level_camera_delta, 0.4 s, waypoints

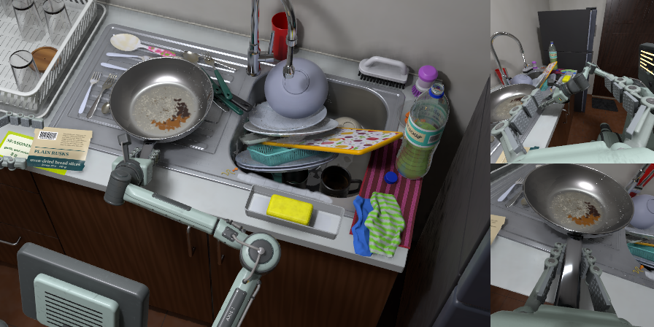R -228 1490 1048, 15 59 80, 99 -4 -16, 20. L -434 1261 910, 99 8 -10, -8 -22 -97, 116. Camera 1549, 1 83 56, 100 -1 0

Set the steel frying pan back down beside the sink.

R499526500504500500480 L500499499500500500500
